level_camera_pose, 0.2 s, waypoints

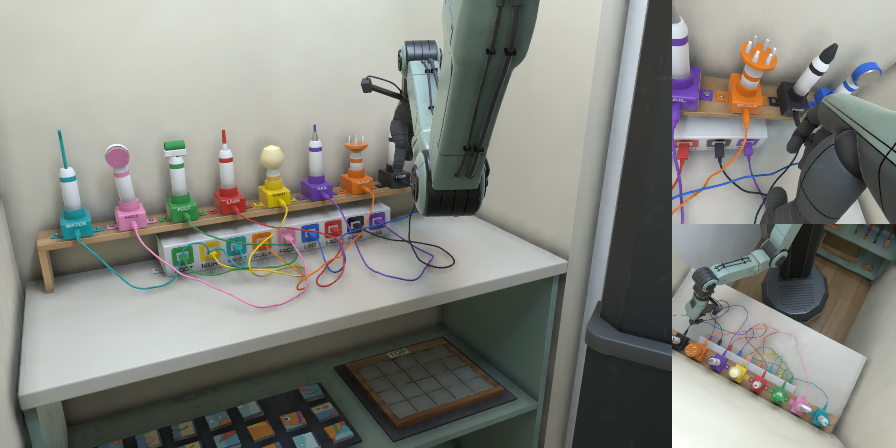R 131 343 1252, -12 98 -14, 16 16 97, 29, tips 21 23 131, 21 90 133, 8 52 90, -13 48 80. Base. Camera 533, -1 35 94, 100 2 0
R533586563488598486516516597029t500500500i500500500m500500500r500500500 B500500500

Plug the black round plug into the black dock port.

R530585559492599486493514599035t498496503i499503504r500500499
